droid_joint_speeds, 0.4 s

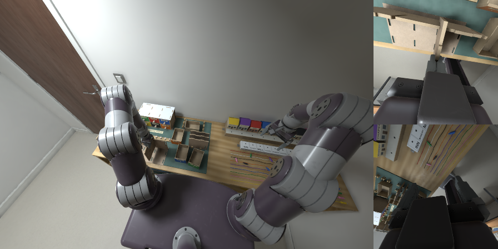R joints 26 28 12 97 0 44 21, 431 -369 365, -1 0 -100, -73 -69 0, 94. L joints 30 40 30 101 -6 11 -24, 346 357 179, -4 0 -100, 0 -100 0, 5. Torso joints 928. Base. Camera 14 14 965, 58 12 -81, 20 -98 0

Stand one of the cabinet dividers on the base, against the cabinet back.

[0.00, -0.01, 0.00, 0.01, 0.00, 0.00, 0.00, 0.00, 0.01, 0.23, 0.06, -0.18, -0.08, -0.11, 0.08, 1.00, 0.000, 0.000, 0.000, 0.000]
